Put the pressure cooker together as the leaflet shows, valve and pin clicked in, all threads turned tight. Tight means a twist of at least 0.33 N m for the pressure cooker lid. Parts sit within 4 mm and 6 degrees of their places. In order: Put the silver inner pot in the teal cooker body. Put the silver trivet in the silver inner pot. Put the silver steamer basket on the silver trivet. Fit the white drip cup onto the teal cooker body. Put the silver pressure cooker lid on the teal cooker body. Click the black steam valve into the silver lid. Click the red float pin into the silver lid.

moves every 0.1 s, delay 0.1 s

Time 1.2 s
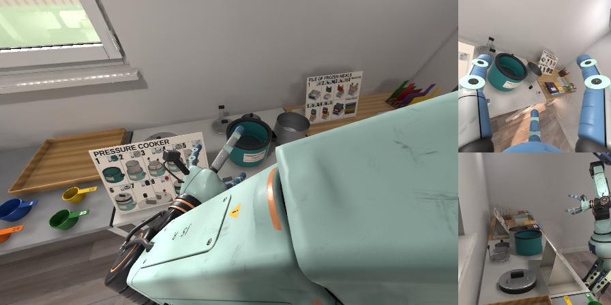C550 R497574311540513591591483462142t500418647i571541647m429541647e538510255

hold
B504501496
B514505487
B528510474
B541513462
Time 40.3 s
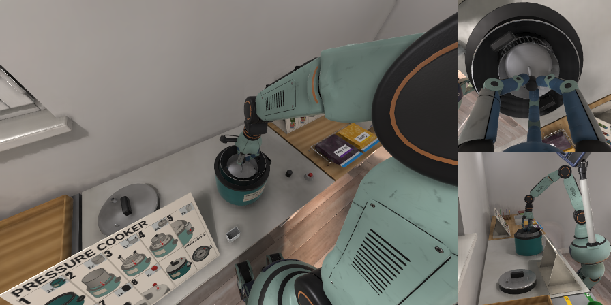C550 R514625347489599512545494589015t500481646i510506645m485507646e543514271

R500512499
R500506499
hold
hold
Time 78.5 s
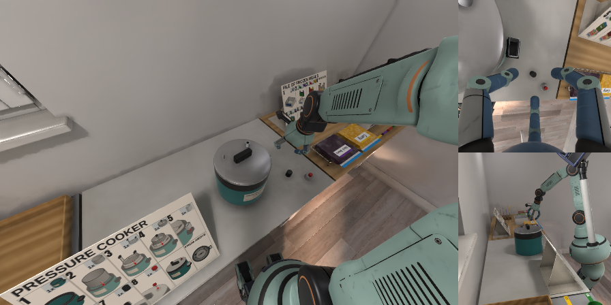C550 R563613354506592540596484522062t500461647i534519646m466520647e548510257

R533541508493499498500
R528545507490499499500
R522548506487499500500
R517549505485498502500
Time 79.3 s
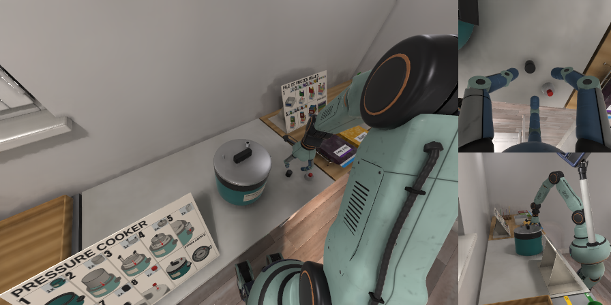C550 R579650358503599511595494530062t500461647i534519646m466520647e558524292

R501510500
hold
hold
hold
hold
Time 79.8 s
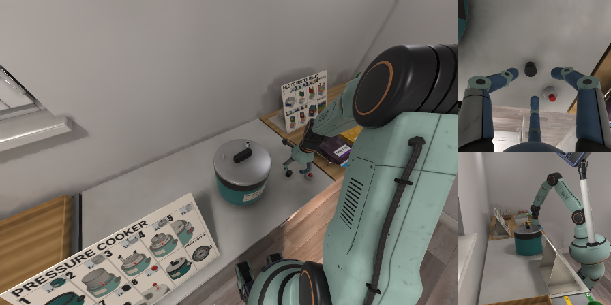C550 R579654358502599510595495530062t500461647i534519646m466520647e560527297

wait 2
R498512499t500505500i496498500m504497500
R496523498
R496525499t500506500i496498500m504497500
R498520500t500504500i496498500m505497500
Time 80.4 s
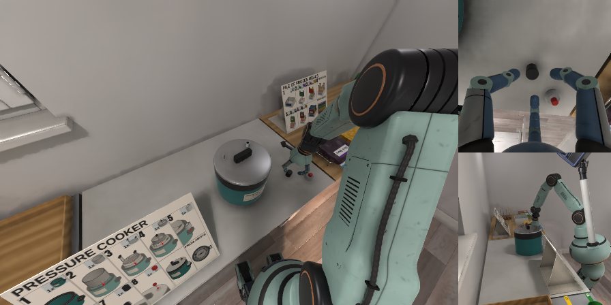C550 R578659357502600510595495530056t500465647i532518646m469518647e560529299

R499518499t500501500i499499500m501500500
R500516499t500507498i492495498m509495497
R500510500t500501500i498499500m501499500
Rt500506498i493496498m507496498
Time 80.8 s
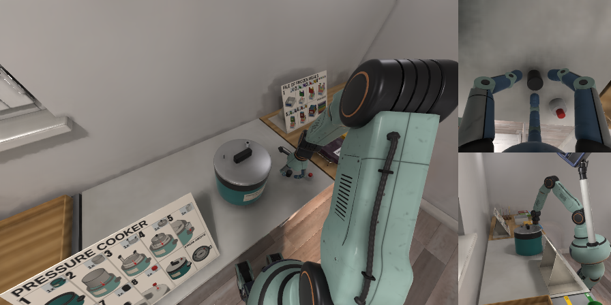C550 R578667357502599510595495530047t500469646i528516646m473516646e561534304

Rt500497501i501501501m498501501
hold
hold
Rt500511501i491495501m509495501
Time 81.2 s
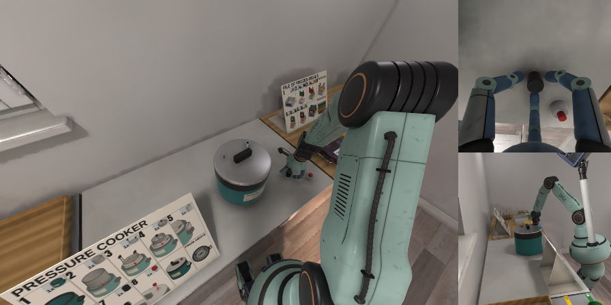C550 R578668357502599510595495530043t500470646i525515646m475514646e561534305

Rt500512500
Rt500513500i489494500m510494500
Rt500506498i493496497m507496497
Rt500517491i479487487m520488487
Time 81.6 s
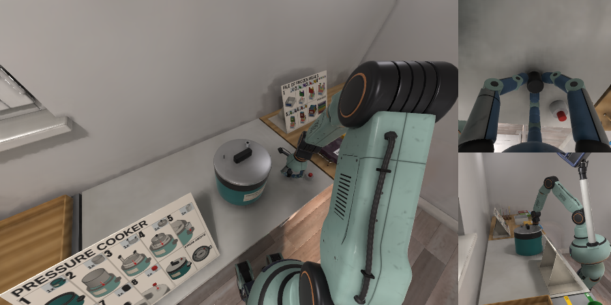C550 R578668357502599510595495530024t500480648i518511648m483510647e561534305

Rt500524486i471482479m528484480
Rt500522488i474484482m524486484
Rt500523487i472482480m526485482
Rt500523486i472482479
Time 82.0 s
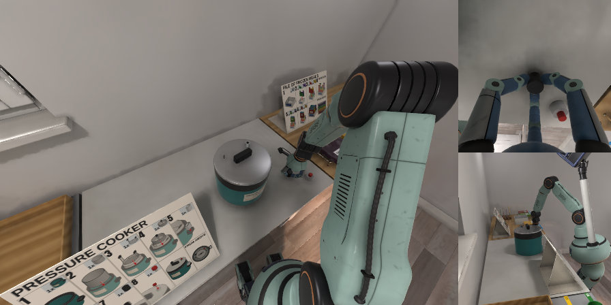C550 R578668357502599510595495530021t500482646i516511646m485509645e561534305

Rt500524486m526485481
hold
R500493501500499500500t500524486i471480478m528484480
R499480501500498500500
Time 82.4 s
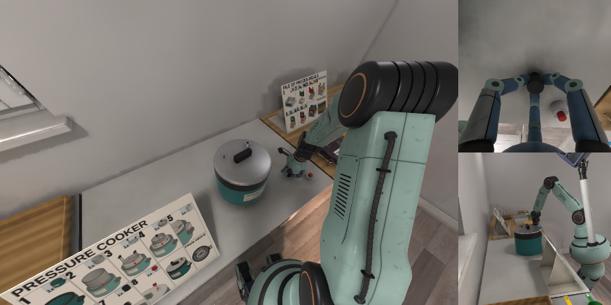C550 R578668357502599510595495530020t500482646i516511646m485509645e561534305

R498466501500495500500i471480477
R496453502500491500500
R494447503500489500500t500526484i469479475m529483478
R491446504500488500500t500529481i465477470m532481473
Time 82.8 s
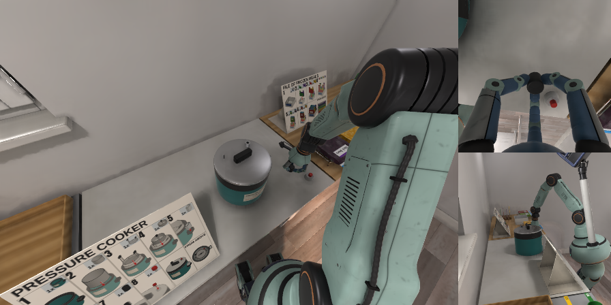C550 R576651358501599511592495540020t500482646i516510646m485509645e558525293

R488446506500488500500t500532478i463476465m535479469
R485448507499488500500t500533477i461475463m537479467
R480450507499488501500
R475452507500489501500
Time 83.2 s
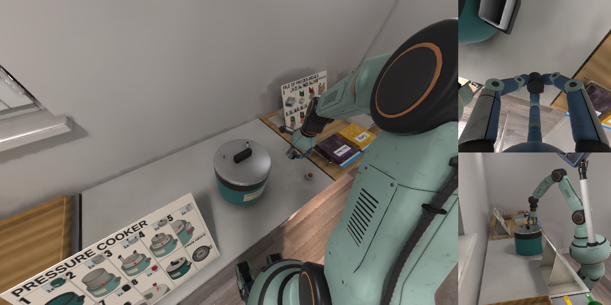C550 R572631360500599511584494554020t500483646i516511646m486509645e555519284

R470454507500488500500
R465459506500488500500
R460465505499488501500
R454471503499488501500
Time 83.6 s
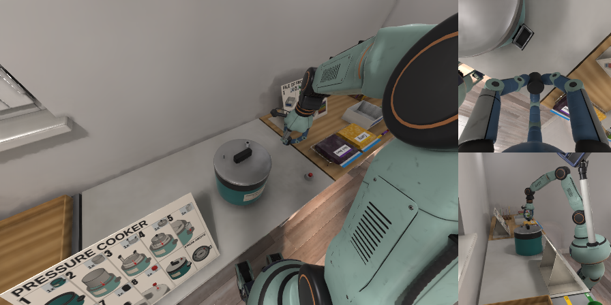C550 R559611362498599511574494567020t500483645i516511646m486509645e550515277

R450479500500489500500
R449486497500489500500
R448493494500489501500i462474463
R448498491500489501500t500530480i465475468m533480472
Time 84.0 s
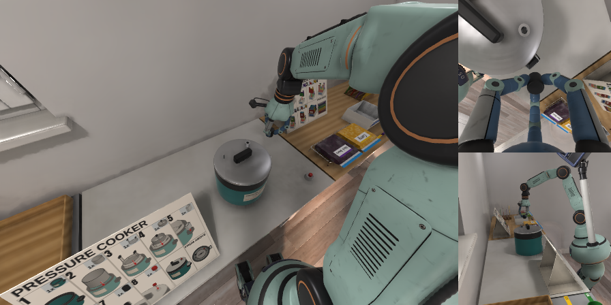C550 R538601362497599510561494579020t500483645i516511646m486509645e546514274

R447502487500488501500t500533477i462474463m536478468
R448505483499488501500
R450506479499488501500
R452507476500489501500
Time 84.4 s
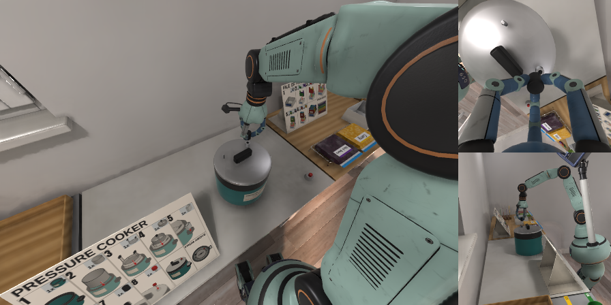C550 R515601357495599509546494588020t500483646i517510646m486509645e542514272

R459507476500490501500
R469507479500492501500
R482506485500494501500
R493503493t500531479i463475466m534480472
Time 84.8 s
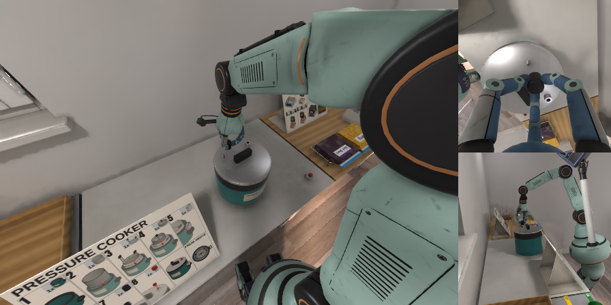C550 R498604347494599508533494594020t500483646i517510646m486509645e540514270

Rt500528482i467476471m530482476
Rt500524486i471478477m526484482
R500500501499500500500
Rm525484482
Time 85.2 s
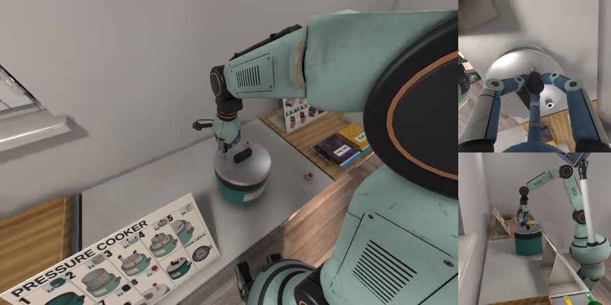C550 R496605345493599508530494595020t500482646i517510646m486509645e539513269

R500500500
hold
hold
hold
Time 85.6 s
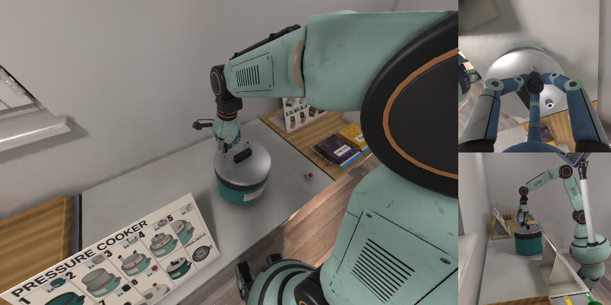C550 R496605346493599507530495595020t500482646i517510646m486509645e539514270

R498505499500500498500
R496511499500500496500
R496512499500500496500
R498509499500500497500
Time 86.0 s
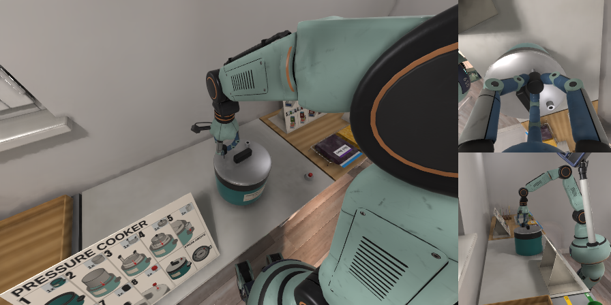C550 R495608345497600507530494595020t500482646i517510646m486509645e538514271

R499507499
R500507500
R500507500t501525485
R500507500
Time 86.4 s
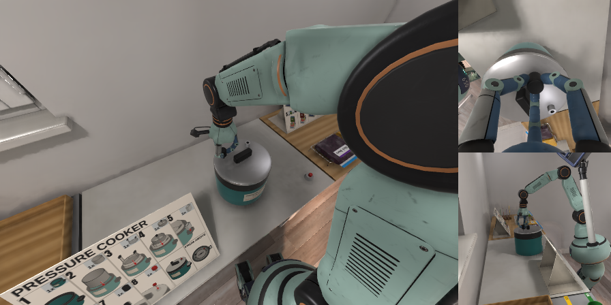C550 R494611345498600507530494595020t500482646i517510646m486509645e537515273

R500508500
R501509500
R500510500t501527483i469478474m527484481
R500512500t501530480i465476469m530482476
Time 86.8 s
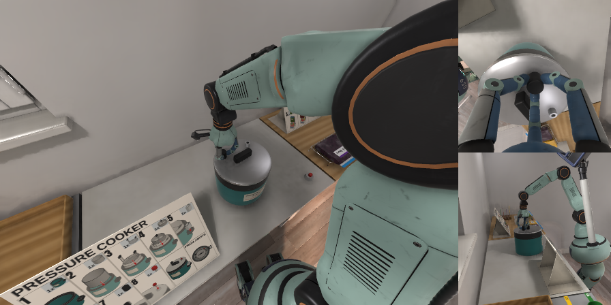C550 R494614345498600507530493595020t500482646i517510646m486509645e536515274

R500511499t501533477i463475464m533479472
R500513500t501534476i461474462m535478470
R500512500t501533477m534478470
Rt500532478i461477464m537478465
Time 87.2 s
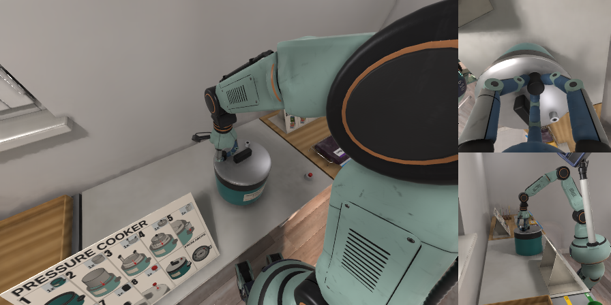C550 R494617345498600508530493595019t500483645i516510645m486509645e535516275

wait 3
R500504500t500517491i477485486m521487486
R500500500t500499500i500499500m501500500
Rt500498500i501500500m498501500
Rt500496500i503502500m497502500
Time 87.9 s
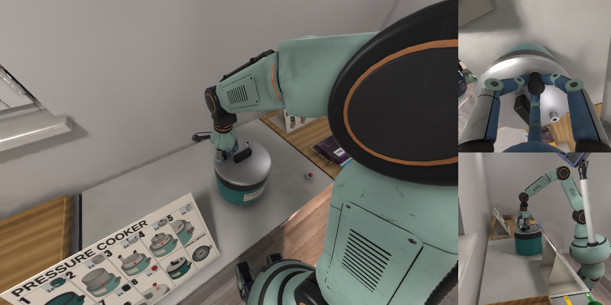C550 R494616345498600507530494595021t500482645i517512646m486510645e536516274

Rt500494500i504502500m494503500
Rt500491501i506502500m492503501
Rt500494501
Rt500497501i503500500
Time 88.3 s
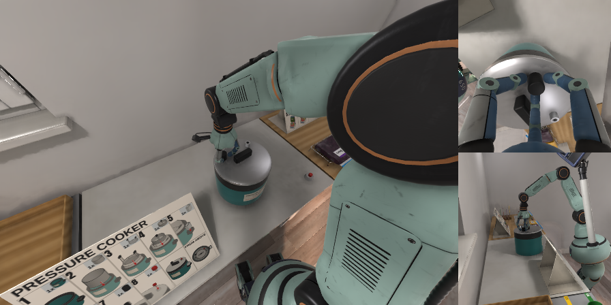C550 R494617345498600507530494595033t500476645i522514646m480513645e536516274

R500497500t500499501
R500487501
R501476501500501500500
R507466501502504502500
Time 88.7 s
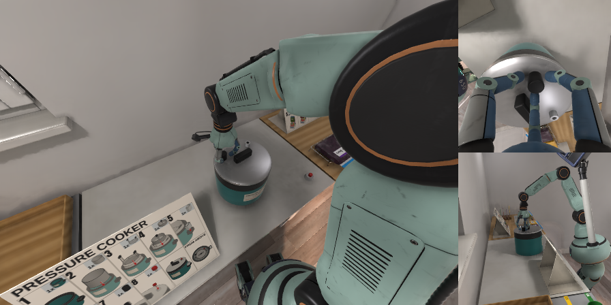C550 R494614345498600507530494595040t500472646i524514646m476514646e536515274

R516462501505507503500
R529468501510509505500
R540479502513510506500
R547489502515510506500
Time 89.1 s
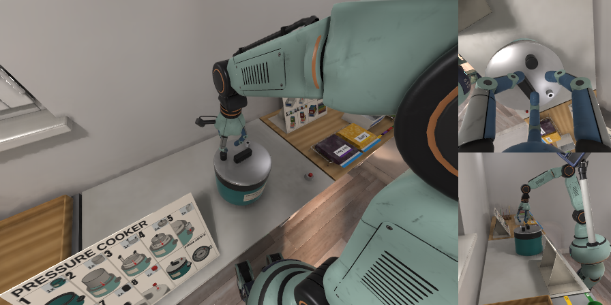C550 R501600346495599516539488591040t500472646i524514646m476514646e543511263

R550497502515510505500
R552504503512511502500
R554509504508511500500
R554513505504512499500
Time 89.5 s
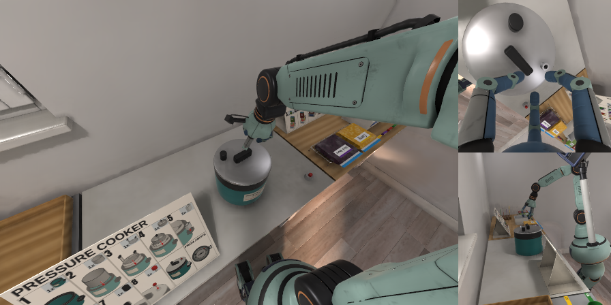C550 R522598347491593536554474580040t500472646i524514646m476514646e550509247

R554515505501512499500
R552518504500512498500
R551520504500512498500
R551523504500512498500
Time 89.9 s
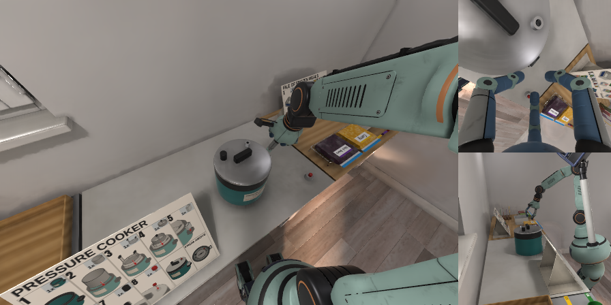C550 R545604349498591541566471569040t500472646i524514646m476514646e548508246

R550525504500511498500
R550527504500511499500
R549528505499512499500
R547530505498512499500
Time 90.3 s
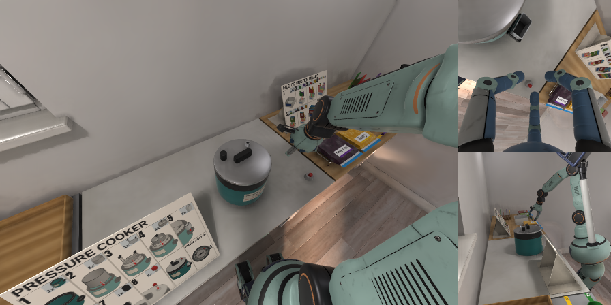C550 R567614351506591540577470557040t500472646i524514646m476514646e548509255

R545532504496511500500
R543534504491511502500
R539534505487510504500
R533534505485509506500
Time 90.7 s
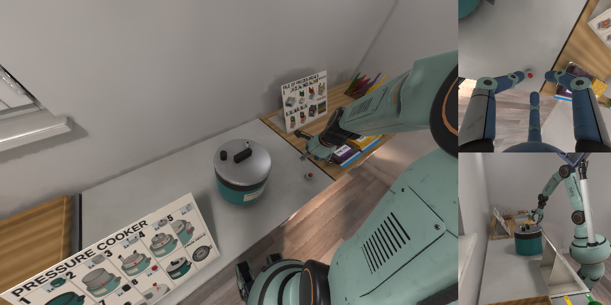C550 R587627353510594532586475545040t500472646i524514646m476514646e554513271

R528534504485509506500
R523536503485509506500
R519538503487509506500
R513533502491507504500
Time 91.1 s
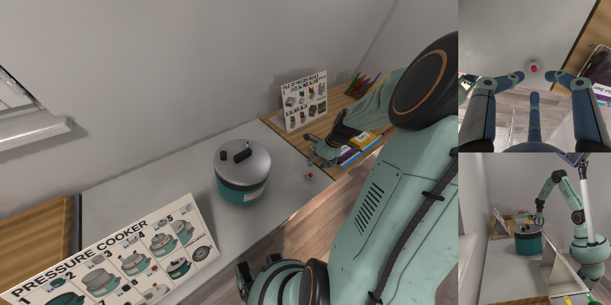C550 R600642354504600509593493537040t500472646i524514646m476514646e566524290

R507523501495505502500
R502511500
R500504499
hold
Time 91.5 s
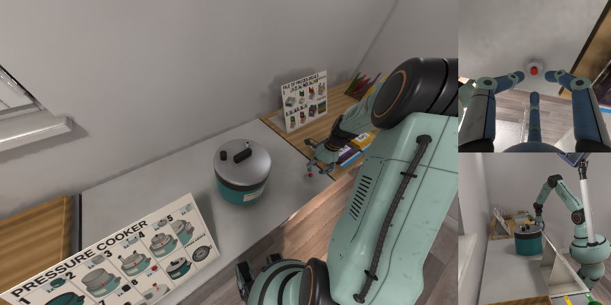C550 R603653354500600500596500529040t500472646i524514646m476514646e572532299

hold
hold
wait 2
R500509500t500502500i498499500m502499500
R500517499t500507498i491495497m508495497
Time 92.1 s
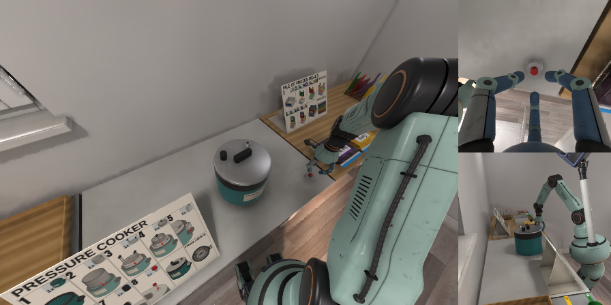C550 R603653354500600500596500530040t500472646i524514646m476514646e572532299

R500520499t500503499i496498499m503498499
R500519499t500498501i501501501m498501501
R500516500
R500513499
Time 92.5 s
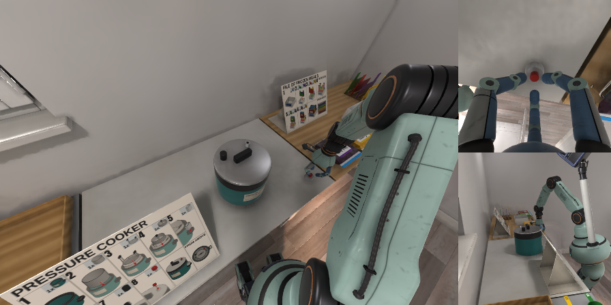C550 R603661354500600500596500530031t500476646i520512645m480512645e573535303

R500507500
hold
hold
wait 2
Rt500506500i496498500m504498500
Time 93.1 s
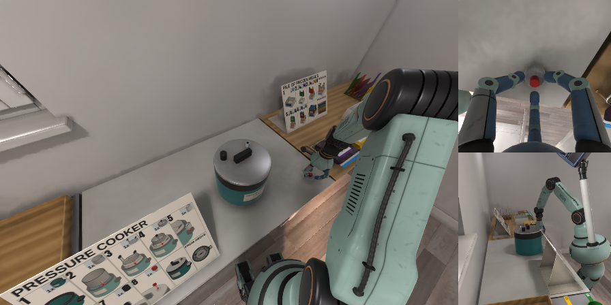C550 R603664354500600500596500530038t500473647i523513647m477513646e574537304

hold
Rt500506500i496497500m504498500
Rt500506500i496497500m504498500
Rt500506500i496497500m504498500
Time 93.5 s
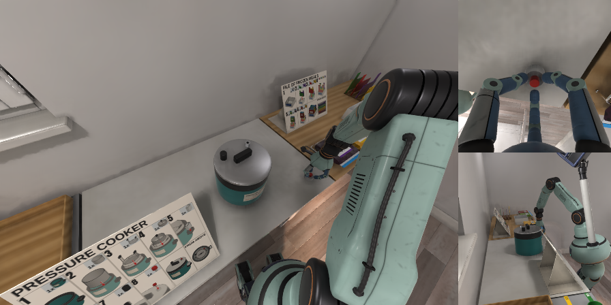C550 R603664354500600500596500530028t500479647i519511647m480511646e574537304

Rt500506500i496498500m504498500
Rt500506500i495498500m504497500
Rt500506500i495498500m504497500
Rt500506500i495497500m504497500
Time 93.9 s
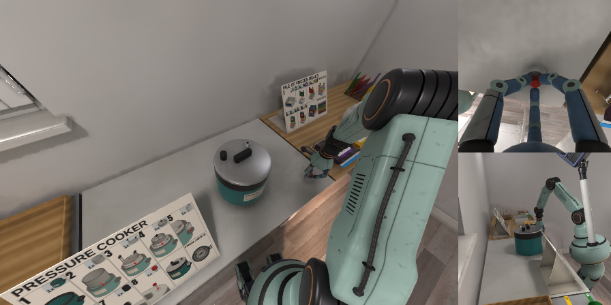C550 R603664354500600500596500530015t500487647i514509647m485508647e574537304

Rt500500499i500499500m502499500
Rt500505497i495497497m505498497
Rt500507496i492495495m508496496
Rt500507497i493496496m506497497
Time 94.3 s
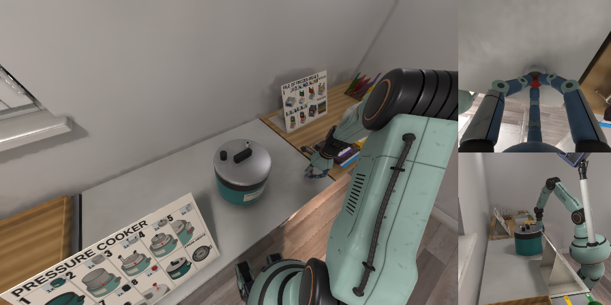C550 R603664354500600500596500530014t500488647i514508647m486508647e574537304

Rt500505498i495497497m504497498
hold
hold
R500493500
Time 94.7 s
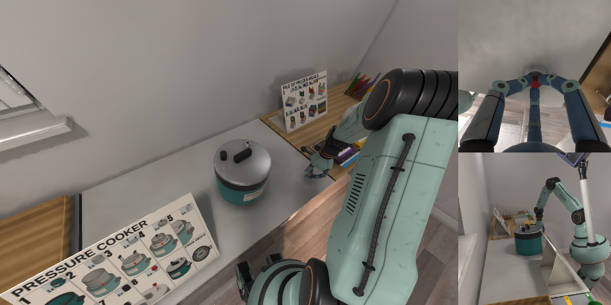C550 R603664354500600500596500530013t500488647i513508647m486508647e574537304

R500486500
R499483501
R496481504500499500500
R487476510500496500500
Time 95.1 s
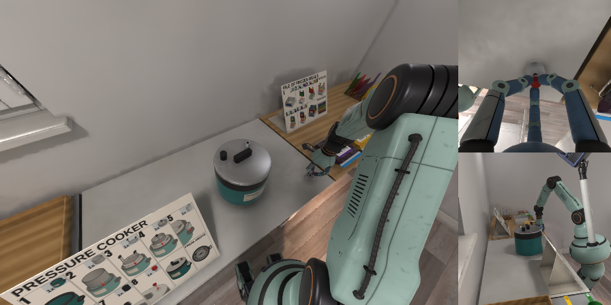C550 R603658354500600500595500530013t500488647i513508647m486508647e573535302

R477471516500493500500
R468469518500492500500
R464467519500491500500
R461466518500491500500
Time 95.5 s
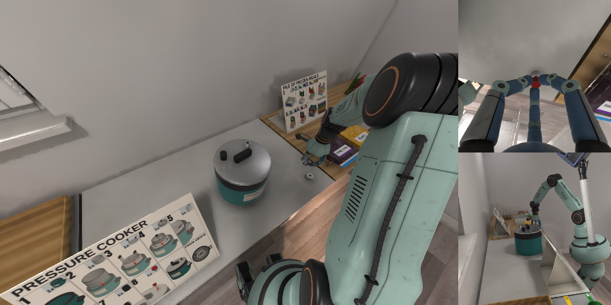C550 R592646361500600500592500539013t500488647i513508647m486508647e566530299

R461467515500491501500i494496497m505496497
R459467513500491501500t500506498i493496497m506496497
R458468512500491500500t500506497m507496496
R457469509499490500500
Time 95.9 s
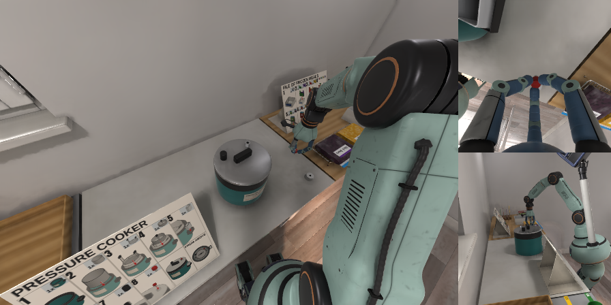C550 R575631367500600500586499551013t500488647i513508647m486508646e558525294

R456468507499490501500
R457469505500491501500i492495496
R456471503500491501500
R454471501500491501500
